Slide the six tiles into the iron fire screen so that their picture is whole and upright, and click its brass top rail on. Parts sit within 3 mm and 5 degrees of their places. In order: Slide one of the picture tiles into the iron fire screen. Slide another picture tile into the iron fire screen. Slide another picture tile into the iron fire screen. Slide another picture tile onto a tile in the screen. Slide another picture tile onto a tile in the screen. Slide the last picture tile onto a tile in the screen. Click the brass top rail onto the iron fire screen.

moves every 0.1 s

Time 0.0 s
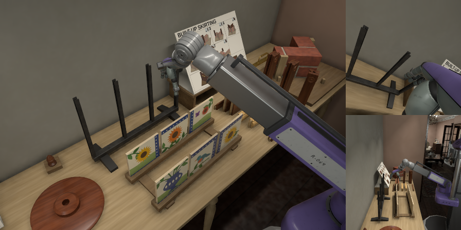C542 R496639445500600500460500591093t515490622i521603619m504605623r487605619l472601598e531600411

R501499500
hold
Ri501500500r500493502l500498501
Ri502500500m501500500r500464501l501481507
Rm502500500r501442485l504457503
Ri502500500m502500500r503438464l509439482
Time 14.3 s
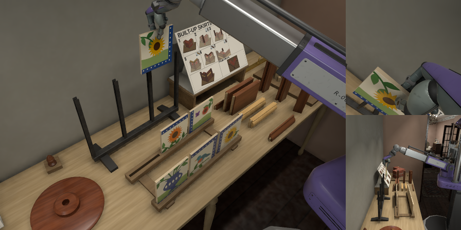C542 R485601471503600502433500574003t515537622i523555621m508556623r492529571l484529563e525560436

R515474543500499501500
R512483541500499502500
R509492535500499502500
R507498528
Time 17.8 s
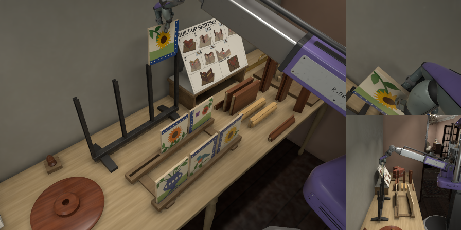C542 R490607490504600502434501575004t515537622i523555621m508556623r492529571l484529563e528564454

R499502497502500499500
R500502497502500498500
R500503497
hold
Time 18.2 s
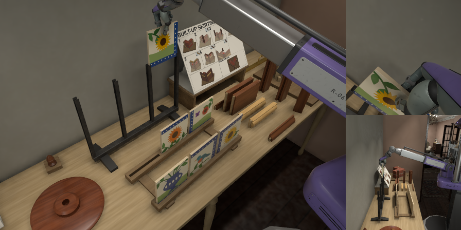C542 R489609489507600505434501575004t515537622i523555621m508556623r492529571l484529563e526565453

hold
hold
R501504499
R501512499
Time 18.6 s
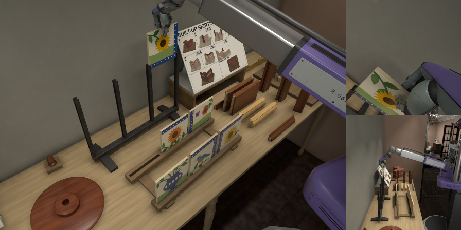C542 R489611489507600504434501575004t515537622i523555621m508556623r492529571l484529563e526566453

R501524499
R502534500
R502545500
R502552499
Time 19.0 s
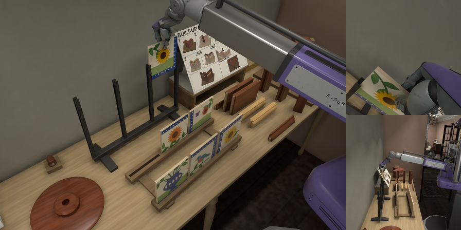C542 R489627489507600504434501575003t515537622i523555621m508556623r492529571l484529563e526578453

R501555499
R501555499
R501555499
R502556499
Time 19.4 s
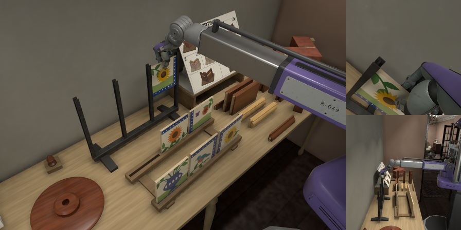C542 R489650489507600504434501575004t515537622i523555621m508556623r492529571l484529563e526598452

R502554499
R502552499
R501546499
R501541499
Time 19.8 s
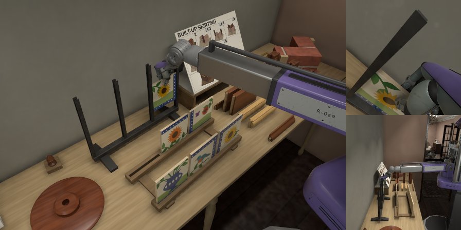C542 R489671489507600504434501575004t515537622i523555621m508556623r492529571l484529563e526617452

R501532499
R502524500
R502516500
R502510499
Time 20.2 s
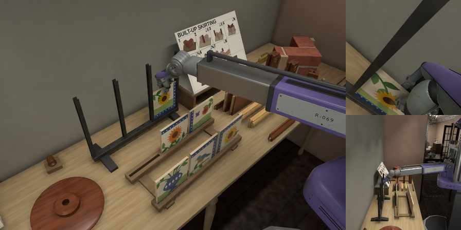C542 R489681489507600504434501575004t515537622i523555621m508556623r492529571l484529563e526627452

R501503499
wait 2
R501499500t502514495i499493498m499493497r500500499l500500501
Rt500501500i500501500m500501500r500500499l500500499
Rt500499500r500500499l501500500
R501498499i500501500m500501500r499500500l501500500
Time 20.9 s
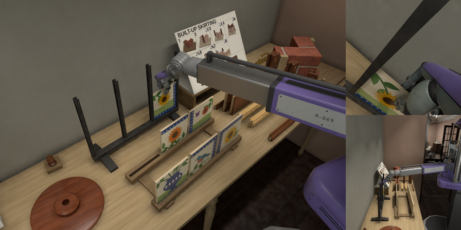C542 R489681489507600504434501575007t515536622i523557622m508557623r492529571l483529562e526628452

Rt500500499i500501500r500500501l500500501
R501497499t500500499i500501500m500501499r499500500
R501491500t500496500i500505501m500505500r501500500
R501483500t500492500i500509501m499510500r500501502l500502504
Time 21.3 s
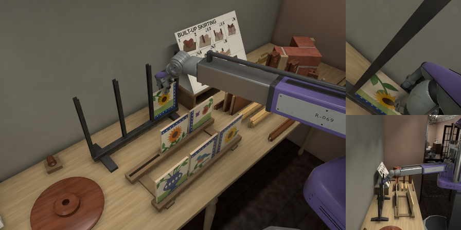C542 R489680489507600504434501575012t515533622i523560622m508560623r492529572l483529563e526627452

R502471500t500490500i500512501m499512500r500501503l500501504
R502460499t500491500i501511500m499510500r499502505
R501448499i501506500r500501503l500501503
R501443499m499502500r500501502
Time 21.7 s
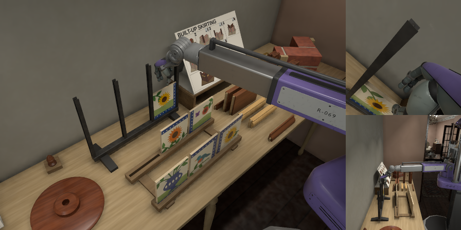C542 R489663489507600505434501575033t515523622i524571623m507572623r492531577l483530567e527615452

R502440500t500499500i500501500r500501501l500501502
R502439500l500501502
R501439500
R502441496l500501502
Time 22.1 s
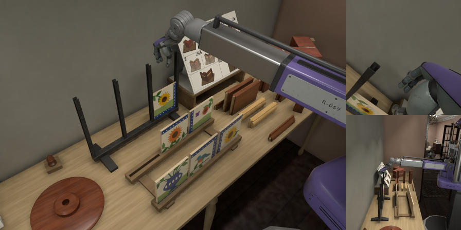C542 R489640489506600504434501575034t515523622i524572623m506572623r491531578l483531569e526594452

R505451482
R509464465
R511481450501500500500l500501501
R511494444
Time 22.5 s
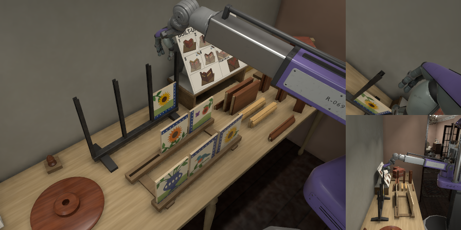C542 R492627474506600506434500575034t515523622i524572623m506572623r491532578l482532570e529582441

R510508442
R508516443499501500500
R506523446
R504527447
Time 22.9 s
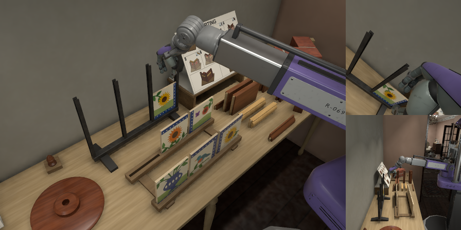C542 R494635452506600505435500576034t515523622i524572623m506572623r491532578l482532570e534587421

R504529448500500500500
R505528447
R505527448500501500500
R505526447
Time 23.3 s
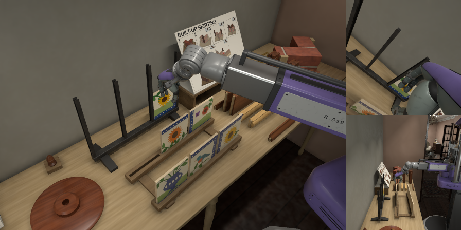C542 R496646431506600506436499577034t515523622i524572623m506572623r491532578l482532570e536597402

R505527447
R505527447
R505527448
R505528448499501499500
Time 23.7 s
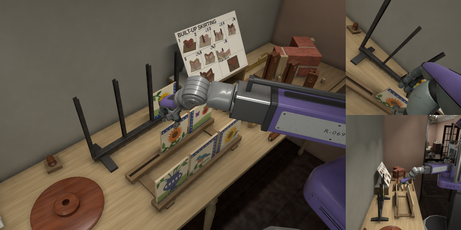C542 R497657410506600506436499577034t515523622i524572623m506572623r491532578l482532570e539607384

R504527449
R504526450
R504523454
R504521460
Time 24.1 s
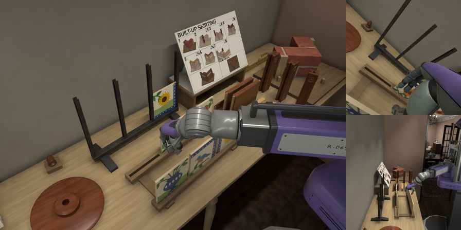C542 R499668391507600506437500577034t515523622i524572623m506572623r491532578l482532570e541615368

R503519469
R502517478
R502514487
R502509494
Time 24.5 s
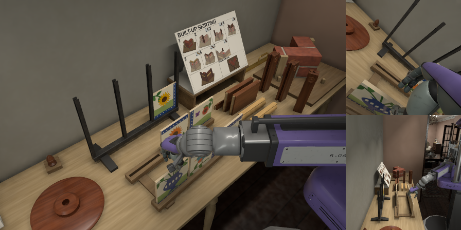C542 R499674383507600506437500577034t515523622i524572623m506572623r491532578l482532570e541621360

R501505498
hold
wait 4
R501499501
R500499502
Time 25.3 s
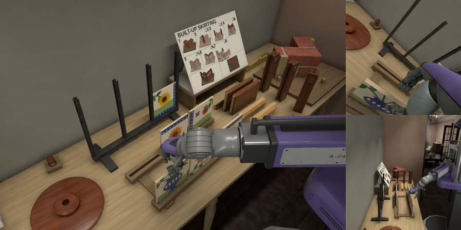C542 R499675383507600505436500577034t515523622i524572623m506572623r491532578l482532570e541622360

hold
hold
R501500500
hold
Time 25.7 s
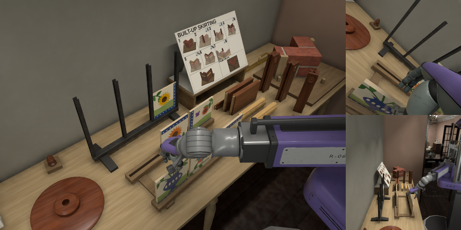C542 R499675383507600505436500577034t515523622i524572623m506572623r491532578l482532570e541622360

R501500500t500501500m500499500
R501504500t500505500i500496500m500495500
R501509500
R501517500t500504500m500495500
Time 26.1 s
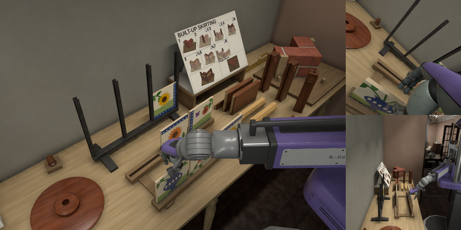C542 R499678383507600505436500577026t515527622i524569623m506568623r491532578l482532570e541624360

R501522501t500504500i500496500m500495500
R501522501500501500500t500504500m500495500
R501517501i500496500m500495500
R501512500t500504500i500496500m500495500
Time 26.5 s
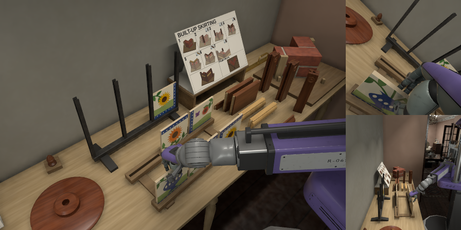C542 R499686383507600505437500578018t515531622i524565623m506562623r491532578l482532570e541631360

R501508500t500504500i500496500m500495500
R501504500t500504500i500496499m500495500
Rt500504500i500496499m500495500
Rt500504500m500495500
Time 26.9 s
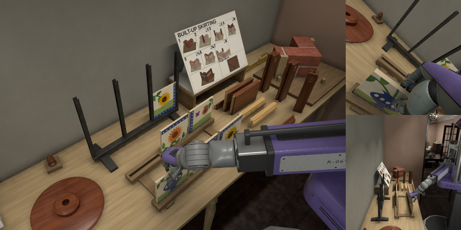C542 R499688383507600505437500578009t515534622i524560622m506557623r491532578l482532570e541632360

Rt500499500i500499500m500500499
Rm500501499
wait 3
Ri500499500
hold
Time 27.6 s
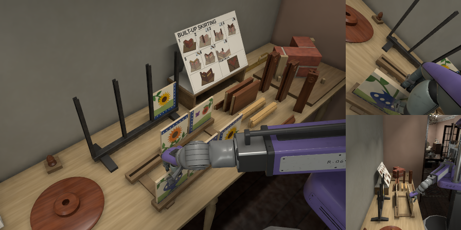C542 R499688383507600505437500578010t515533622i524559622m507558623r491532578l482532570e541632360

hold
Ri500497499
Ri500496499
Ri500496499
Ri500502501
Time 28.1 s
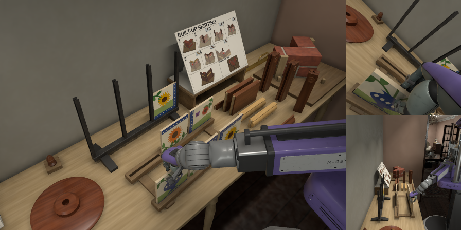C542 R499688383507600505437500578009t515533622i524555621m507558623r491532578l482532570e541632360

Ri500501500
Rt500507498i499498499m500498499
Rt502517494i498491498m499492497r500499496l501499498
Rt503526488i497487495m499488494l501499496
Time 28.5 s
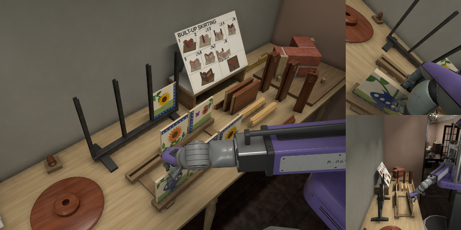C542 R499688383507600505437500578006t515536621i523555621m506557622r491532578l482532570e541632360

Rt503526487i497486495m499486493r500499496
Rr500499496l502499496
Rt504525488r500499496l502500496
Rr500499496l501500496
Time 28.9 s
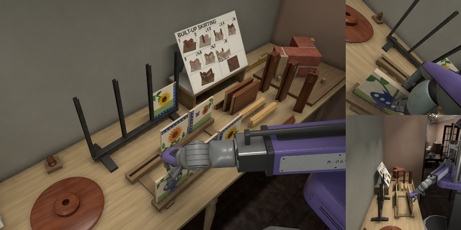C542 R499688383507600505437500578003t515537621i522554621m508556622r492530573l484531564e541632360

Rm497488494r500499496l501499496
Rr500499496l500499496
Rr500499496l501499502
hold
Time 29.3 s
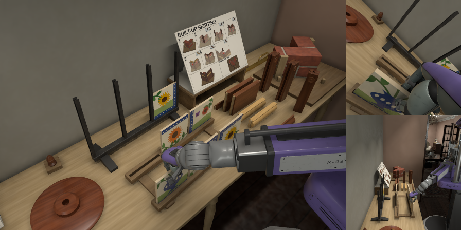C542 R499688383507600505437500578004t514536621i522554621m505556622r492529569l484530561e541632360

hold
Rl501500503
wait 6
R501492500
R501484501
R501471501
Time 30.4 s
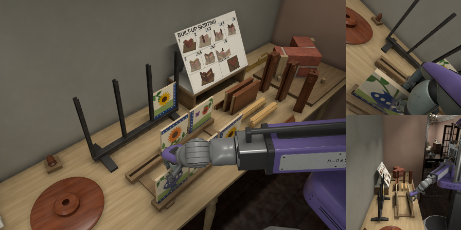C542 R499684383507600505437500578004t514536621i522554621m505556622r492529570l484529562e541630360

R500459502
R497450508500500501500
R494447517
R491451530500499501500
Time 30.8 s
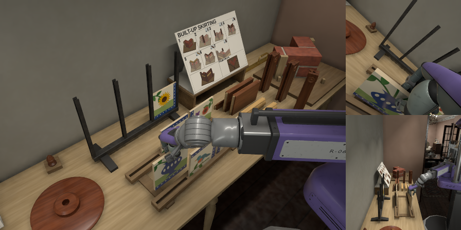C542 R497666387506600505437500578004t515536621i522554621m505555622r492529570l484529562e540616362

R490457539499499502500
R491464547
R495468550500500502500
R501469551500500501500
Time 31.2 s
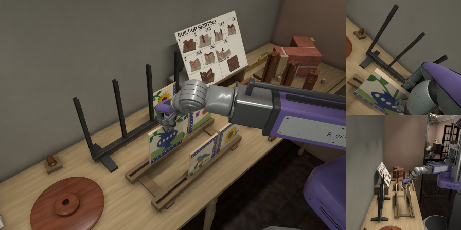C542 R494652406504600504436500577004t515536621i522554621m505555622r492529570l484529562e537604377

R507469550500500501500
R512468550500501501500
R515468549
R516468549500501500500
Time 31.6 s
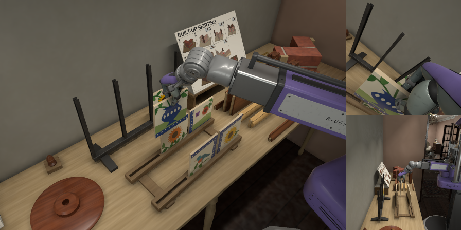C542 R498640426503600503437500578004t515536621i522554621m505555622r492529570l484529562e540595394

R517469549
R516470550500501500500
R515471550
R513471551500501500500
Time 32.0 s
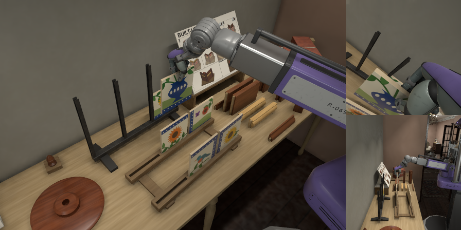C542 R504629445504600502437500578004t515536621i522554621m505555622r492529570l484529562e543585410

R512471551
R512470551
R512469551500501501500
R512467549
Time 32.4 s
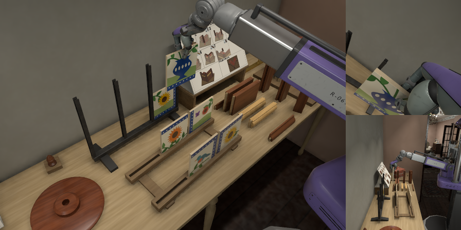C542 R508618466503600501438501579004t515536621i522554621m505555622r492529570l484529562e546575429

R512466548
R513466548499500500500
R513466548499500501500
R514468549
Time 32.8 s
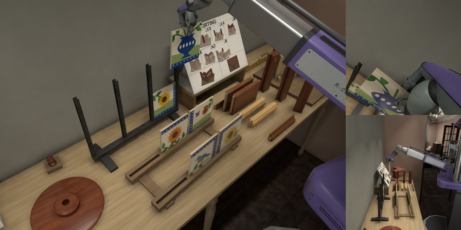C542 R512605485503600500438502579004t515536621i522554621m505555622r492529570l484529562e548564447

R514471549500501501500
R514477551500501500500
R513483552
R512490548501501499500
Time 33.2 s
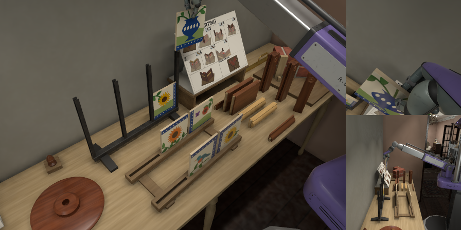C542 R517598506503600499439502579004t515536621i522554621m505555622r492529570l484529562e551556466

R511495543
R509499534
R507501527501500500500
R505501518
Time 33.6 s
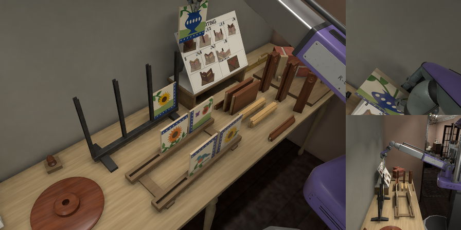C542 R520598519504600500439502580004t515536621i522554621m505555622r492529570l484529562e552555479

R504499511501501500500
R502498505
R502498501501500500500
hold
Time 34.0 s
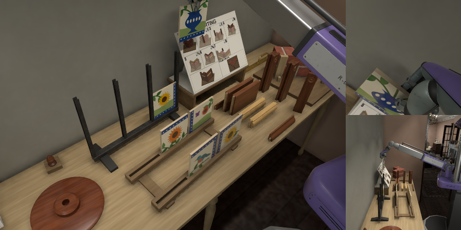C542 R520599522504600501440502580004t515536621i522554621m505555622r492529570l484529562e552556482

hold
hold
hold
hold
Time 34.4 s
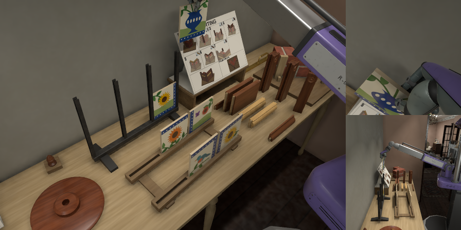C542 R520599522504600501440502580004t515536621i522554621m505555622r492529570l484529562e552556482

R502497498
hold
hold
R502497499
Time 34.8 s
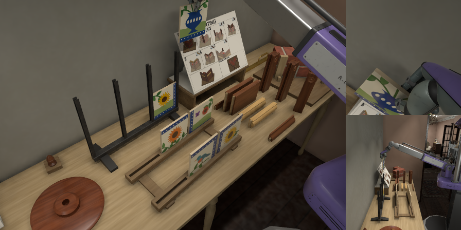C542 R520599521504600501440502580004t515536621i522554621m505555622r492529570l484529562e552556481

hold
hold
B499502500
B497508500
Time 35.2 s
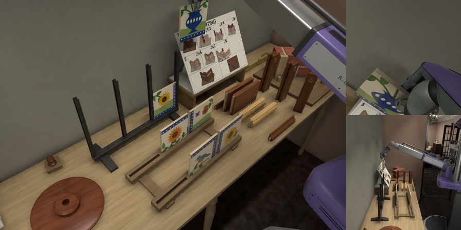C542 R520599521504600501440502580004t515536621i522554621m505555622r492529570l484529562e552556481

B494517500
B491526500
B488535501
B485542501
